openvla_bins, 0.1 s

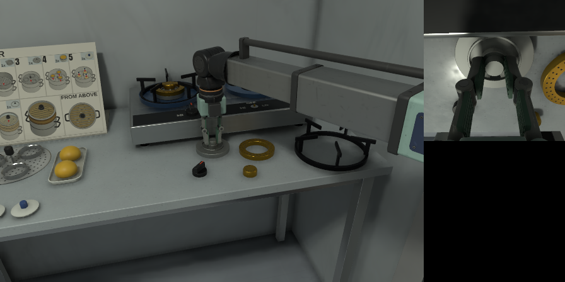R 1 -9 1000, 2 87 50, 97 -13 18, 23. Camera 531, -3 -87 -50

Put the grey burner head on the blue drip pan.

128 122 124 128 128 128 0
